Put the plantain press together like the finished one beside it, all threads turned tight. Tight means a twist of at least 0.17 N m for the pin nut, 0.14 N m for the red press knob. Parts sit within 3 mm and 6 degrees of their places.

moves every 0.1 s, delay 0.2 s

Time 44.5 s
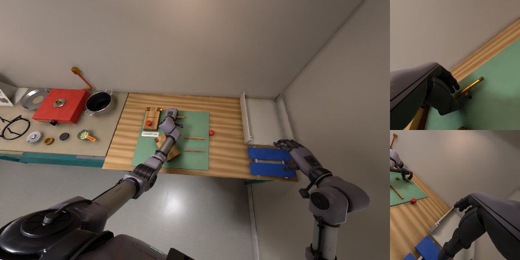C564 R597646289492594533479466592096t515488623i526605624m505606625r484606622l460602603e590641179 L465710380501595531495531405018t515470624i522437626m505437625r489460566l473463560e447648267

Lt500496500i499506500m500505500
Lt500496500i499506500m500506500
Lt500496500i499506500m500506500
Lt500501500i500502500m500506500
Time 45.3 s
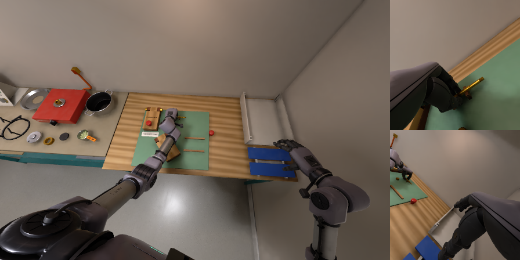C564 R597646289492594533479466592096t515488623i526605624m505606625r484606622l460602603e590641179 L465710380501595531495531405006t515466625i521445626m505445626r489460566l473463560e447648267

Lt501487496i499508497m500507497r500500497
Lr500500497l500500498
Ll500500498
Lm500506497r500500497l500500498
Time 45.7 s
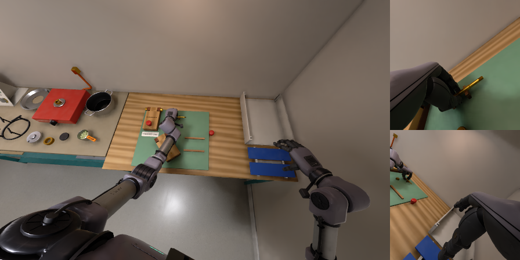C564 R597646289492594533479466592096t515488623i526605624m505606625r484606622l460602603e590641179 L465710380501595531495531405005t515465624i521445626m505445625r489460562l473463557e447648267

hold
L500498500r500499497l500499498
L500496500
L499492500
L499487499r500499499l500499498
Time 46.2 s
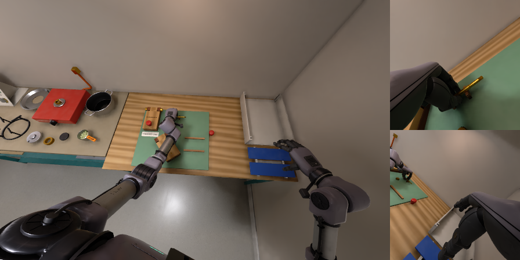C564 R597646289492594533479466592096t515488623i526605624m505606625r484606622l460602603e590641179 L465709380501595531495531405005t515465624i521446626m505445625r488459558l473462554e447648266

L496480495500498500500
L493473490500497500500
L488468485500495500500r500499499l500499499
L483464480500494500500
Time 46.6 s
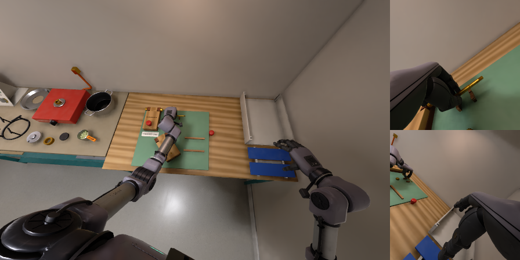C564 R597646289492594533479466592096t515488623i526605624m505606625r484606622l460602603e590641179 L464702378500595531497531405005t515465624i521446626m505445625r488458557l472461552e445650262

L479465475500492500500
L476466470500491500500
L474470467500490500500
L472474466500489501500
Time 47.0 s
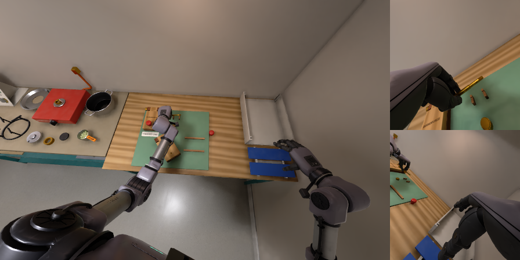C564 R597646289492594533479466592096t515488623i526605624m505606625r484606622l460602603e590641179 L456687368498595531507531405005t515465624i521446626m505445625r488457556l472460551e439654251

L470481464500488501500
L469488462500488500500
L468496461499488500500
L468503461499488501500
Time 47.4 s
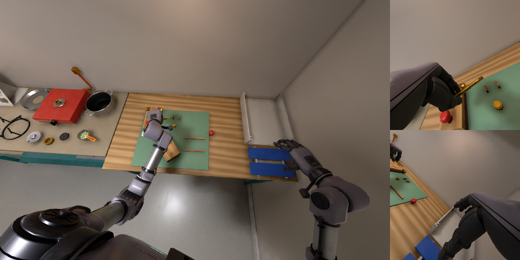C564 R597646289492594533479466592096t515488623i526605624m505606625r484606622l460602603e590641179 L444679353493595530521531407005t515465624i521446626m505445625r488457556l472460551e432656238

L469512463500488501500
L470519463500488501500
L472525465500489500500
L474530467500490500500
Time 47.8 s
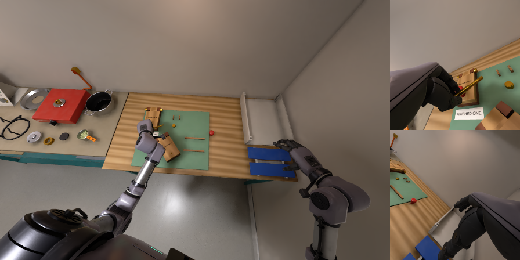C564 R597646289492594533479466592096t515488623i526605624m505606625r484606622l460602603e590641179 L431683337487595528536531412005t515465624i521446626m505445625r488457556l472460551e423655224

L476534470500491500500
L478536473499491500500
L481534476499493501500
L485530481500494501500
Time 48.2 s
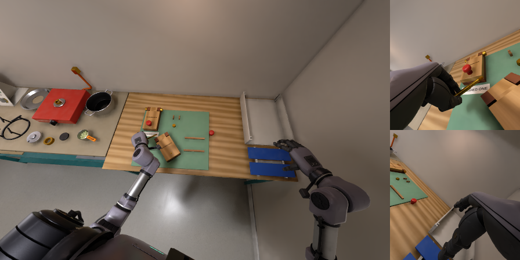C564 R597646289492594533479466592096t515488623i526605624m505606625r484606622l460602603e590641179 L421696325484595526548531418005t515465624i521446626m505445625r488457556l472460551e416652214

L491520488500496500500
L494514493
L497506497
hold
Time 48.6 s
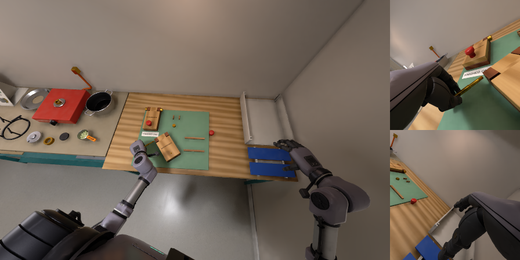C564 R597646289492594533479466592096t515488623i526605624m505606625r484606622l460602603e590641179 L417706319482595525553531421005t515465624i521446626m505445625r488457556l472460551e414651210

hold
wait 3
L501500501500499501500t502487496m500505498
L502500501499499501500
L504500502499499502500
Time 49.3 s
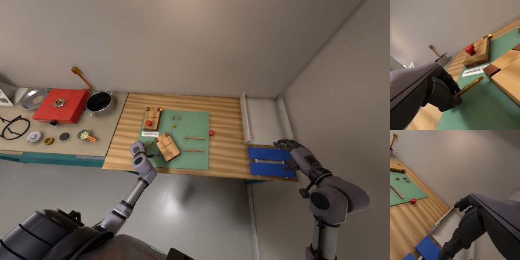C564 R597646289492594533479466592096t515488623i526605624m505606625r484606622l460602603e590641179 L416706318482595525553531421005t515465624i521446626m505445625r488457556l472460551e414651210

L504500502498499503500
L503501502
L503500502499499501500
L503499502499499501500
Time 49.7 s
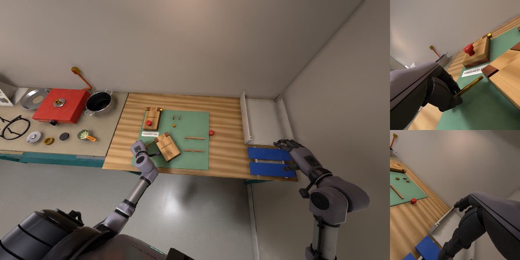C564 R597646289493594533479466592096t515488623i526605624m505606625r484606622l460602603e590641179 L418706319479595523553531421005t515465624i521446626m505445626r488457556l472460551e418652212

L504499503
L505500503
L505500503
L505500504
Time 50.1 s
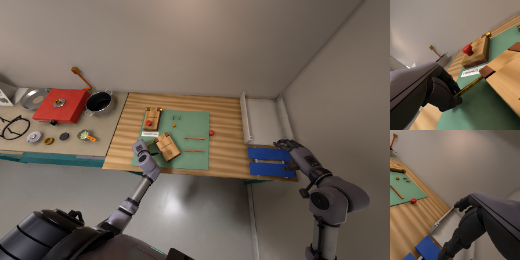C564 R597646289493594533479466592096t515488623i526605624m505606625r484606622l460602603e590641179 L419706320478595522553531421005t515465624i521446626m505445626r488457556l472460551e420653213

L505500504
L505500504
L505499503
L505499503
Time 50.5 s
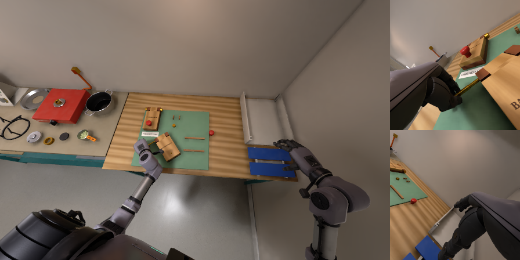C564 R597646289492594533479466592096t515488623i526605624m505606625r484606622l460602603e590641179 L421706321478595522553531421005t515465624i521446626m505445626r488457556l472460551e422654215

L505499503
L505500504
L505500504
L505500503
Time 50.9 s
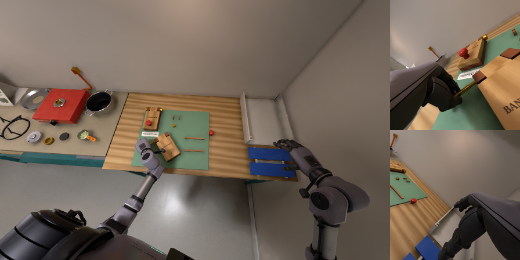C564 R597646289492594533479466592096t515488623i526605624m505606625r484606622l460602603e590641179 L423706323478595522553531421005t515465624i521446626m505445626r488457556l472460551e424654216

L505500503
L505499503
L505499504
L504499502
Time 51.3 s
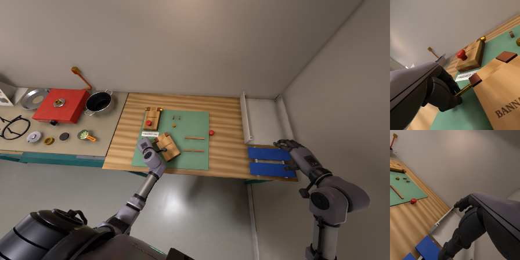C564 R597646289492594533479466592096t515488623i526605624m505606625r484606622l460602603e590641179 L425706324478595522553531421005t515465624i521446626m505445626r488457556l472460551e426655217

L502499501
L501500501
L501500502
L502501501
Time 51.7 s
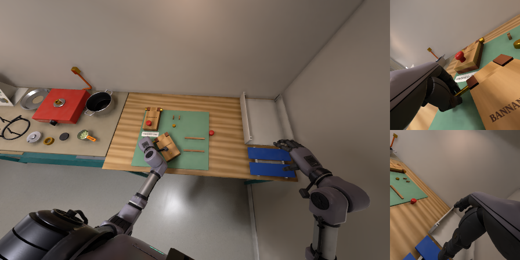C564 R597646289492594533479466592096t515488623i526605624m505606625r484606622l460602603e590641179 L426706325478595522553531421005t515465624i521446626m505445626r488457556l472460551e428655218

hold
L501500500
L502499501
L503499502
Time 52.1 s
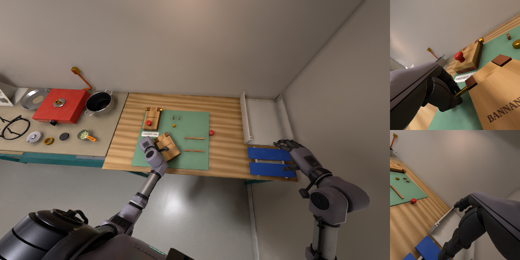C564 R597646289492594533479466592096t515488623i526605624m505606625r484606622l460602603e590641179 L427707325478595522553531421005t515465624i521446626m505445626r488457556l472460551e428655218

L504499503
L505499504
L505500504
L505500504
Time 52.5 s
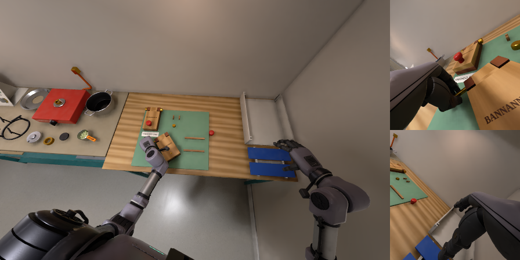C564 R597646289492594533479466592096t515488623i526605624m505606625r484606622l460602603e590641179 L428706326478595522553531421005t515465624i521446626m505445626r488457556l472460551e430656219

L505500503
hold
hold
hold
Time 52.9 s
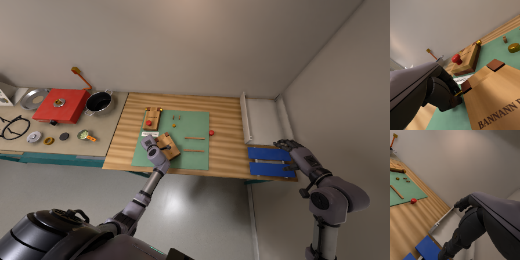C564 R597646289492594533479466592096t515488623i526605624m505606625r484606622l460602603e590641179 L430706328478595522553531421005t515465624i521446626m505445626r488457556l472460551e431656220

hold
Rm500493500r500499500
Rm500467494r502480500l502492504
Rm500444473r504448487l508464505
Ri500499500m500448456r505437457l512440485
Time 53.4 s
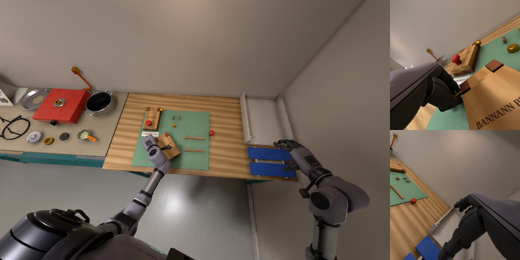C564 R597646289492594533479466592096t515488623i526605624m505596625r484602622l461601604e590641179 L430706327478595522553531421005t515465624i521446626m505445626r488457556l472460551e431656220

Rm500471460r503457447l511446458
Rm500491477r501484461l505471454
Rm500497492r500499483l501494472 Li499507498m500506497
Rm500499494r500500494l500501490
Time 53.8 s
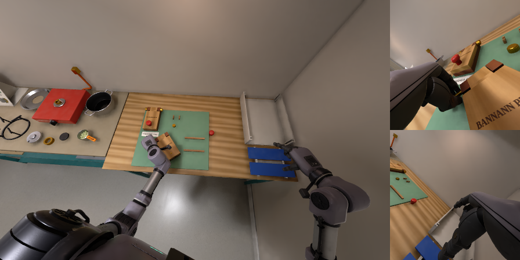C564 R597646289492594533479466592072t515488623i526604625m505544580r489540572l473536571e590641179 L430706327478595522553531421005t515465624i521446626m505445626r488457556l472460551e431656220

Rm500500496l500501496 Lt501490497i500505498m500505498
Lt500497499i500502499m500502499
Lt500501500i500500499m500499500
Rl500500499 Li500499500
